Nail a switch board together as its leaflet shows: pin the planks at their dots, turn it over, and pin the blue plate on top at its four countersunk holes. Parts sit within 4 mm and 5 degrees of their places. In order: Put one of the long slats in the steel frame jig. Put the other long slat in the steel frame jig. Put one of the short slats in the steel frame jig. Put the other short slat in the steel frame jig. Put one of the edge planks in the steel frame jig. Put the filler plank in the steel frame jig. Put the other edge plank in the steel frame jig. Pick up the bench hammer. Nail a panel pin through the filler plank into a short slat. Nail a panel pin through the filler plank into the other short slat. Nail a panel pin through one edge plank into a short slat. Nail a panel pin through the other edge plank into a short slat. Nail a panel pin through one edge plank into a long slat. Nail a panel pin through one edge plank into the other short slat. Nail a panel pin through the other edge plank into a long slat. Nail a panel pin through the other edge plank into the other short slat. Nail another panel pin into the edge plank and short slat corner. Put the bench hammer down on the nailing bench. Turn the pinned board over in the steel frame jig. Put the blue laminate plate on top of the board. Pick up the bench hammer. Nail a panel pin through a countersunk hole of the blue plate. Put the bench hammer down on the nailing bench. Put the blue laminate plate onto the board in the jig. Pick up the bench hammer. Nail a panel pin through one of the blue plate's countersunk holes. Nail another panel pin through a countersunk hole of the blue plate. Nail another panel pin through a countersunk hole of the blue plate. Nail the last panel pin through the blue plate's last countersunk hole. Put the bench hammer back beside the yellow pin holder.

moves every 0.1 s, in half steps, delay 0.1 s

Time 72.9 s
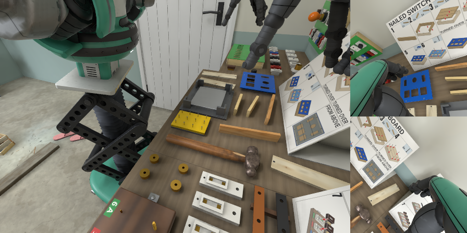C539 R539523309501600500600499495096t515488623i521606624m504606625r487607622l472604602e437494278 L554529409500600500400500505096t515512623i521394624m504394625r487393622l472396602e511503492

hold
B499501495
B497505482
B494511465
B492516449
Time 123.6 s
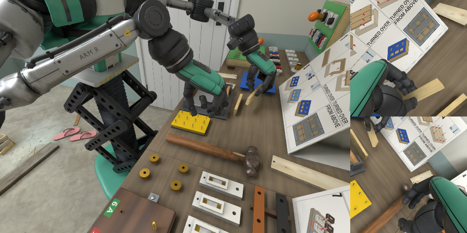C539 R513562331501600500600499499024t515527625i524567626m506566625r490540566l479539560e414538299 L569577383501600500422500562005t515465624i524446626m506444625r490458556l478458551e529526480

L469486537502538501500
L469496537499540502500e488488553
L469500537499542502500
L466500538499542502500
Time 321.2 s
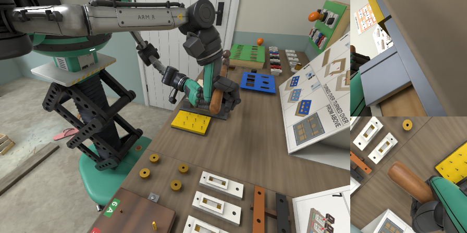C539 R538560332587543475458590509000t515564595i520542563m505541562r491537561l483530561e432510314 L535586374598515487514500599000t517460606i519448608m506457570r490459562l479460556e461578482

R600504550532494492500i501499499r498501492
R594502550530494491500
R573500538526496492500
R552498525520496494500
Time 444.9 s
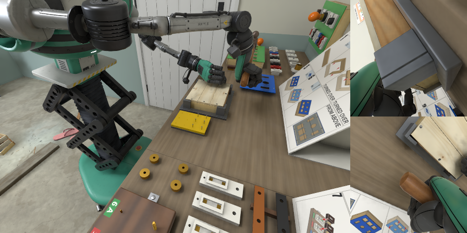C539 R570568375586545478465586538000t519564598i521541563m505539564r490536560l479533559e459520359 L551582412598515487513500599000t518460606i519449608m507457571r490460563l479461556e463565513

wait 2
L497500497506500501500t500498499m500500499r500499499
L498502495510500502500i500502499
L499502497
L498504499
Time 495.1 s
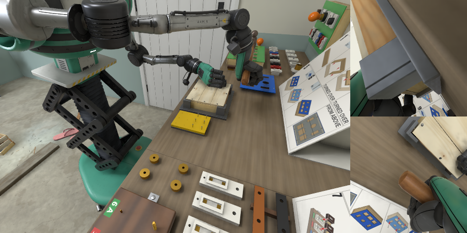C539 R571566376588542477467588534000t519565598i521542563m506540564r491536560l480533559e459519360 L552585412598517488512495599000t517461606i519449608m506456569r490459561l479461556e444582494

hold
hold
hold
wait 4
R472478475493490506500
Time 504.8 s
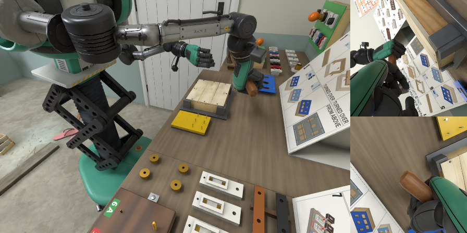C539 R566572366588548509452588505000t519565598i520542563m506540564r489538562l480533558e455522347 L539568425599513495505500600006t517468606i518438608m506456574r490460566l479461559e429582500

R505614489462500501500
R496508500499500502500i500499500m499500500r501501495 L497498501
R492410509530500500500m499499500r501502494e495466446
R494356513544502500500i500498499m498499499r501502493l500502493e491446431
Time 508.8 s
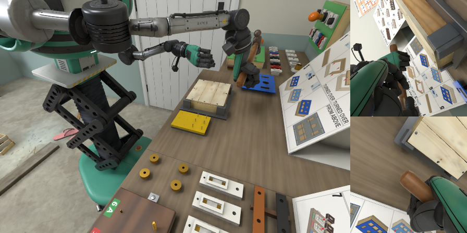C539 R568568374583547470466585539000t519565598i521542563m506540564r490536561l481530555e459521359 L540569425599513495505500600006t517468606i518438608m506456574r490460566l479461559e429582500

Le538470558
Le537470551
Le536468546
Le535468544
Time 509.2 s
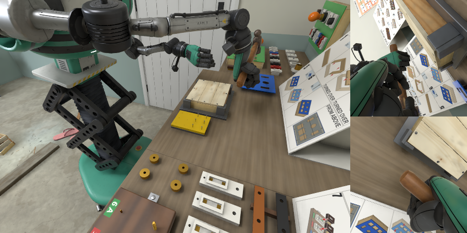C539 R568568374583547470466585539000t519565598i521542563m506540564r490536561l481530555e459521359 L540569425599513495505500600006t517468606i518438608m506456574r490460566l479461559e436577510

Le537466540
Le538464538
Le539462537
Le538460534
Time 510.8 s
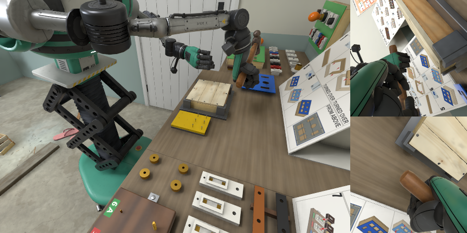C539 R567568373583548470464585538000t519565598i521542563m506540564r490536561l481530555e459521358 L538569420599513498502500600004t518467606i518440607m506456573r490460565l479461559e467547527

R473498466501496507500 L466508398502484501500t500499500m500500498r500499498l500500499
R470496463500496509500e492494459 L463506394501484503500i500499500m500500501r500500501l500501500
R469498460500496511500e493490462 L461506395i500499500l500500501
R467496461498496510500 L456506400500500500500r500500502
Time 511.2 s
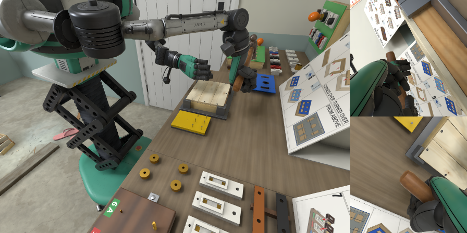C539 R562568366581551471458584534000t519565598i521542563m506540564r490536561l481530555e457521350 L532571400599513510490499600002t518466606i518441608m506456573r490460565l478461559e469566506

R465500461498494510500 L455510404500506500500
R467496460498494510500 L455506404498510499500
R469496460500494511500 L455506404498512499500e499518423
R469496460500496511500 L452508405500512500500e500512426
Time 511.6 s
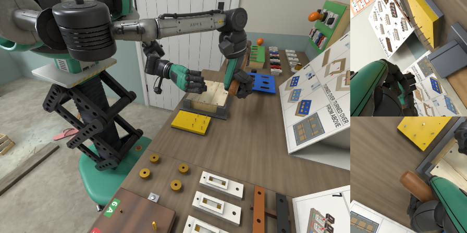C539 R555569358578556471451583527000t519565598i521542563m506540564r490536561l481530555e454520342 L523572380599513506494500600002t518466606i518440608m506456574r490460566l479461560e468575487

R470496463500496509500 L454508406500512500500
R471498466500496509500 L454510406500512500500e498502425
R472498468500496509500 L457524414500510500500e498498434
R475498472501496507500 L465544426500510500500e492500444
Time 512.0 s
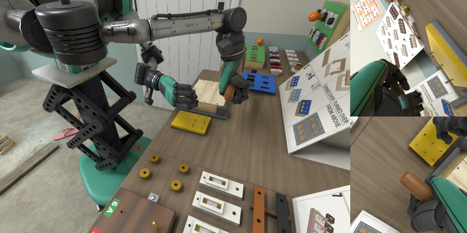C539 R549569350575560472445580522000t519565598i521542563m506540564r490536561l481530555e451519336 L514574361599513498502500600003t518466606i518440608m506456574r490460566l479461560e468576471

R480496476502498505500 L475562452e484506467
R483498479502498505500 L487570479499504502500e483508488
R487496485502498505500i500499500m499500500r500503496 L496564498
R488498488m498500500 L501548503
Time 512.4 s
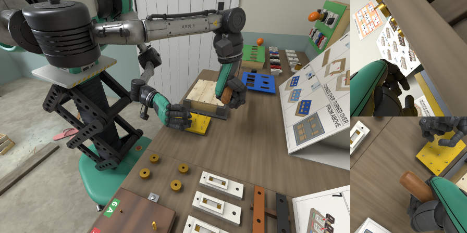C539 R546569345573562471441578519000t519565598i521542563m506540564r490536561l481530555e449519332 L510587352599513495505500600003t518466606i518440608m506456574r490460566l479461560e465577463

R492496494505500502500i500499499r500502495 L499526502
Rm498500499 L498510499
Ri500499498m500500498r500502494
Rm501500498
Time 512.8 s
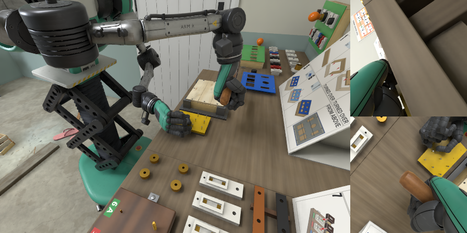C539 R545569344572563471439577518000t519565598i521542564m504540564r490536561l481530555e448519332 L510592352599513495506500600003t518466606i518440608m506456574r490460566l479461560e464578463

L499498502
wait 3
R497496501
hold
hold
L504500500
L508500497
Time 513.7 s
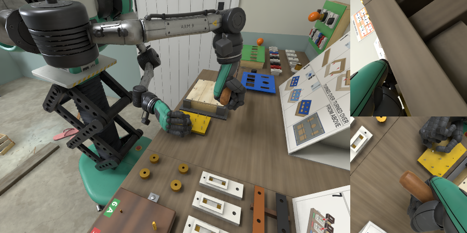C539 R544569344572563471439577518000t519565598i521542563m505540564r490536561l481530555e448519332 L510592352599513494506500600003t518466606i518440608m506456574r490460566l479461560e464578463

L510498498
L507498499
L506500501
L502500501
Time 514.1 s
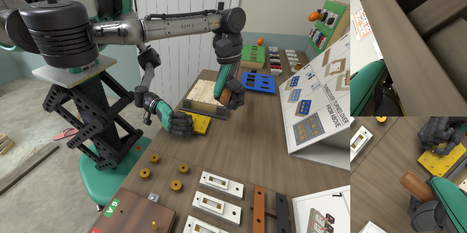C539 R544569344572563471439577518000t519565598i521542563m505540564r490536561l481530555e448519332 L512592352599513494506500600003t518466606i518440608m506456574r490460566l479461560e464577463

Lt500500501
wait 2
Lt500495500i500505500
hold
Li501505500
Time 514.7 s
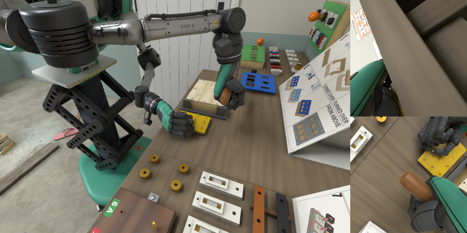C539 R544569344572563471439577518000t519565598i521542563m505540564r490536561l481530555e448519332 L512592352599514494506500600000t517464607i518442608m506456574r490460566l479461560e464577463

Li501505500
Li501505500
Lt500497500
Lt500500499i500501499
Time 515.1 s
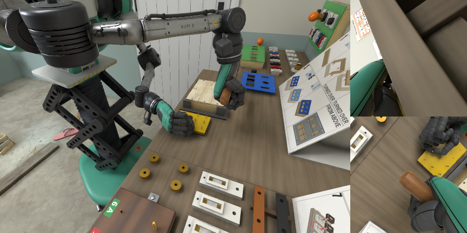C539 R544569344572563471439577518000t519565598i521542563m505540564r490536561l481530555e448519332 L512592352599514494506500600000t517461607i519448608m506456574r490460566l479461560e464577463

Lm500500498r500500498l500500498
Lt500500499m500500497r500500497
Lt500498499i500502499l500500498
Lm500500498r500500498l500500498
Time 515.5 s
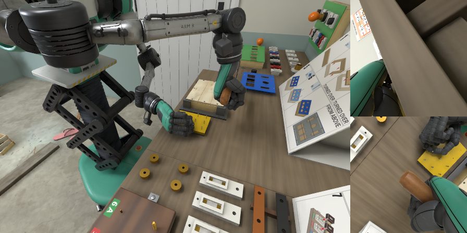C539 R544569344572563471439577518000t519565598i521542563m505540564r490536561l481530555e448519332 L512592352599514494506500600000t517461606i519448608m506456572r490460564l479461558e464577463

hold
hold
Li500501500
hold
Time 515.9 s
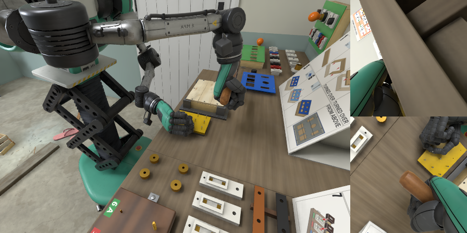C539 R544569344572563471439577518000t519565598i521542563m505540564r490536561l481530555e448519332 L512592352599514494506500600000t517461606i519449607m506456571r491460563l478461557e464577463

hold
R499496508507498499500 L500496500
R500496515510498498500 L499490502
R501496527512496497500 L497482501
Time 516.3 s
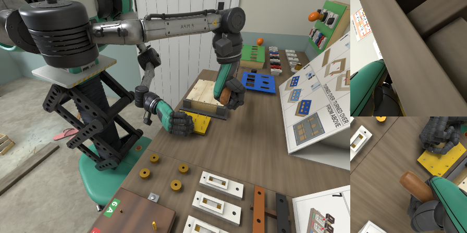C539 R545569345572563472439578518000t519565598i521542563m505540564r490536561l481530555e448519332 L512592352599514494506500600000t517461606i519449608m506456571r491460563l478461557e464577463

R503496534513496495500 L497472501
R504496541513494495500 L497450503
R505494544516494494500 L498434514500502500500
R506494546518494495500 L502442546500512500500
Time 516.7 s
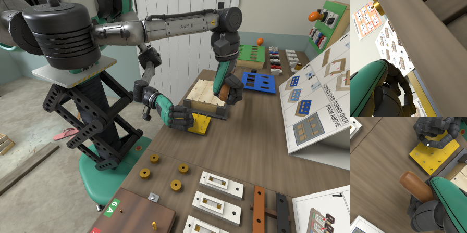C539 R546569352575562477441578519000t519565598i521542563m505540564r491536561l481530555e449520332 L512585352599513494506500600000t517460606i519449608m506456571r491460563l478461557e465577463

R505494548518494495500 L506462581500520500500e538482608
R506496551516494494500 L510482607500524500500e538470639
R506496551516494494500 L510492611500526500500
R505496544515494496500 L512498612500528500500
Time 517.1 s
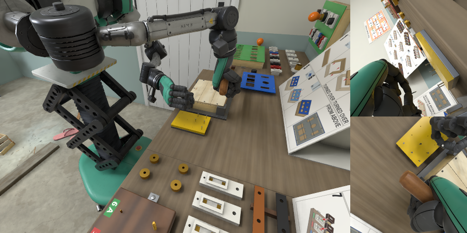C539 R548569362578561485443579523000t519565598i521542563m505540564r491536561l481530555e450521334 L513578368597514481519500598000t517460606i519449608m506456571r491460563l478461557e471574481

R503494538515494496500 L511498610500528500500
R503496534513494495500e508498508 L513498610500526500500
R503496532512496497500e508498508 L512500608499526502500
R501494527512496497500 L511502599500524500500
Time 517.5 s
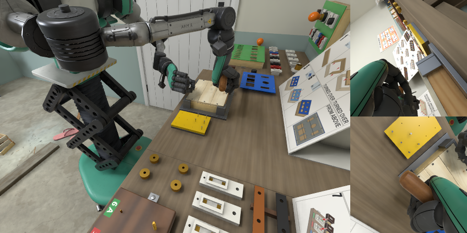C539 R549569370580559491445579525000t519565598i521542563m505540564r491536561l481530555e450522336 L515578389592514463538500593000t517460606i519449608m506456571r491460563l478461557e472561510

R499498523 L508510582500520500500
R502496516510498498500 L504518550502512501500
R501496513509498500500 L501526522502506501500
L499518506
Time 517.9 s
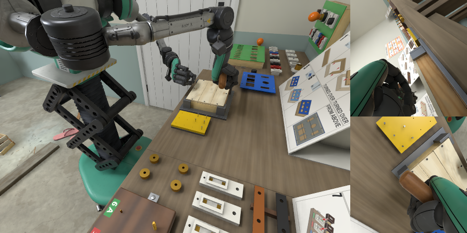C539 R550569374581558494446579527000t519565598i521542563m505540564r491536561l481530555e451522337 L517580403586515452549500587000t517460606i519449608m506456571r491460563l478461557e464552526

L499508502
hold
hold
hold
L500504500493500512500i500502499m500500499
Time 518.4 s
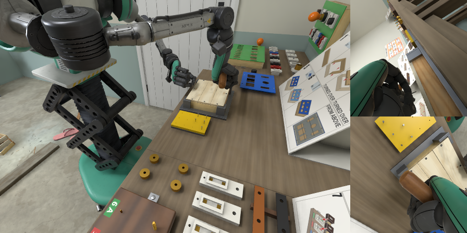C539 R550569375581558495445579527000t519565598i521542563m505540564r491536561l481530555e451522337 L517582403586515452549500587000t517460606i519449608m506456571r491460563l478461557e462554526

L501506498485500520500r499499499
L500508500488500517500
L500504500
L500504500l501499499
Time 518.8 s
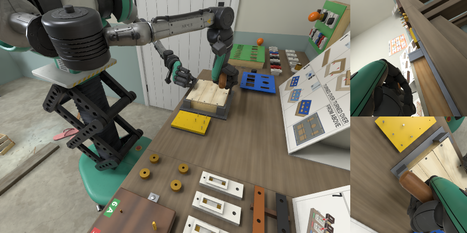C539 R550569375581558495445579527000t519565598i521542563m505540564r491536561l481530555e451522337 L517583403585520450549510587000t517460606i519449608m506456570r490459562l478461556e457558524

hold
L497504501
L500504500
L500506500
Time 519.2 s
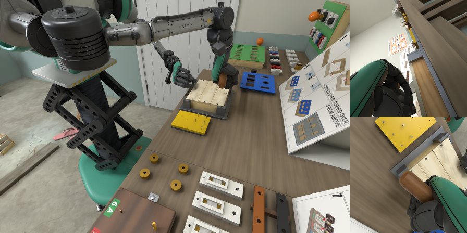C539 R550569375581558495445579527000t519565598i521542563m505540564r491536561l481530555e451522337 L517584403584520450548510587000t517461606i519449608m506456570r490459562l479460556e457559524

L500508500
L498510499
L498510499
L497506501
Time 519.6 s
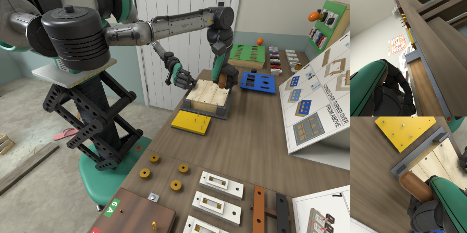C539 R550569375581558495445579527000t519565598i521542563m505540564r491536561l481530555e451522337 L517585403584520450549510587000t517461606i519449608m506456570r490459562l479460556e455561523

hold
L500504500
L500504500
hold
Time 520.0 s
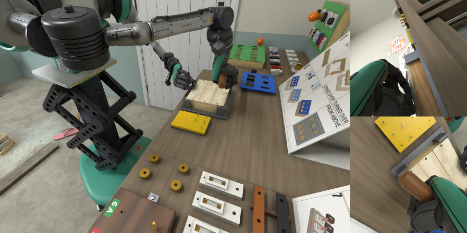C539 R550568375581558495445579527000t519565598i521542563m505540564r491536561l481530555e451522337 L517586403584520450549510587000t517460606i519449608m506456570r490459562l479460556e455561523

R478490490502502501500 L500506500
R439480469494502504500 L500508500
R402470449486504507500
R379466436481506509500
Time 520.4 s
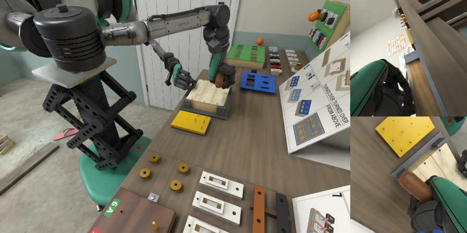C539 R545567372581558492445580525000t519565598i521542563m505540564r491536561l481530555e449521333 L517586403584520450549511587000t517460606i519449608m506456570r490459562l479460556e455561523

R381468437481506509500
R395470445483506510500e447472442
R429478462490504509500
R466488483
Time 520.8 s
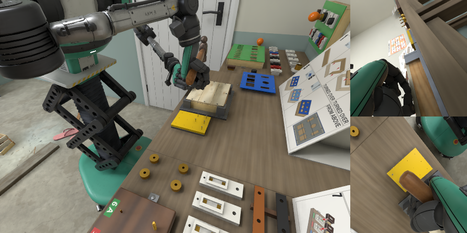C539 R522561360578559480442580513000t519565598i521542563m505540564r491536561l481530555e437517318 L517586403585520450549510587000t517460606i519449608m506456570r490459562l479460556e455561523

R490554489
R492658483
R491630485
R501454503e504478502 Lt501498500
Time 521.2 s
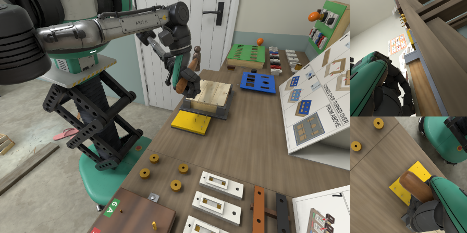C539 R517573356576560477440580511000t519565598i521542563m505540564r491536561l481530555e434521315 L517586403585520450549510587000t517460606i519448608m506456570r490459562l479460556e455561523

R508348517
R504396515i500501500m501501500r499502498
R525492518511500500500r499503497
R580524537521498496500i500500499m502501499
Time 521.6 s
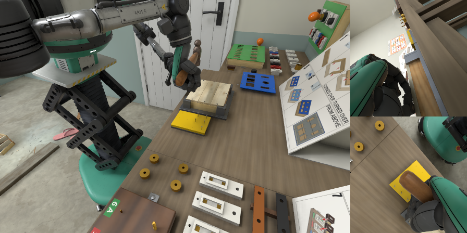C539 R517561358576560477441580511000t519565598i521542563m505540564r490536561l481530555e434516316 L517586403585520450548510587000t517460606i519448608m506456570r490459562l479460556e454561523

R620524561529496493500m502501499
R631520570533494490500i499499498r499502495
R612518562530494491500m500501499r500502494
R587514547526496492500
